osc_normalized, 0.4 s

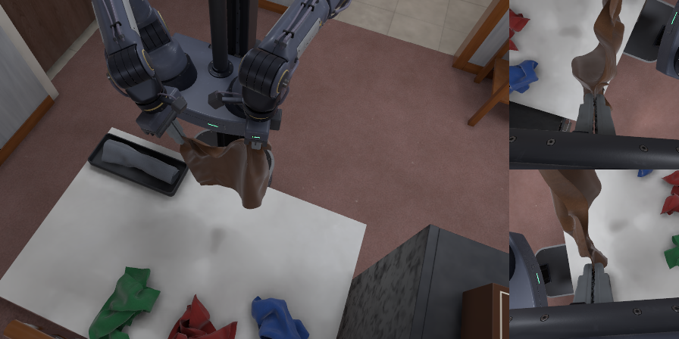R 400 89 1187, -1 33 -94, 99 -9 -4, 2. L 374 277 1243, 0 0 -100, -97 -25 0, 2. Base. Camera 799 403 1940, -45 -13 -88, -36 93 5

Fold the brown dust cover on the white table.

[-0.050, -0.025, 0.301, -0.422, -0.030, 0.123, 1.00, 0.061, 0.090, -0.026, 0.001, 0.012, -0.315, 1.00, 0.000, 0.000, 0.000]
